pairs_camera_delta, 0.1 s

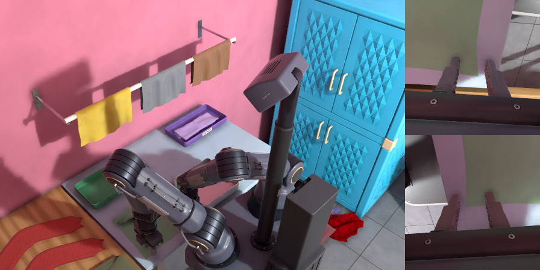R -54 340 1640, -1 76 64, -71 -46 54, 35. L -198 429 1532, -2 76 65, 70 47 -54, 35. Base. Camera 1351, 2 -76 -65

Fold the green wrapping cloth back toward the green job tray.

R: position x=+0 y=+0 z=+0 | L: position x=+0 y=+1 z=+0 | base forward=+0 left=+0 turn_left=+0.0
